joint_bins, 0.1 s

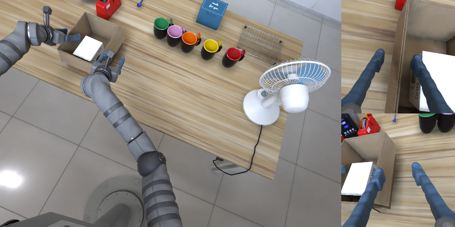R joints 52 -19 -53 59 146 79 39, 719 195 193, 83 12 -55, 6 -99 -13, 56. L joints 75 43 -87 47 -99 40 -16, 810 456 129, 67 -9 -74, -12 -99 1, 56. Camera 259 -95 1000, 34 -2 -94, 27 -96 12

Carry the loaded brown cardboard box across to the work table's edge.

128 128 128 128 128 128 128 116 128 128 128 129 127 128 129 32
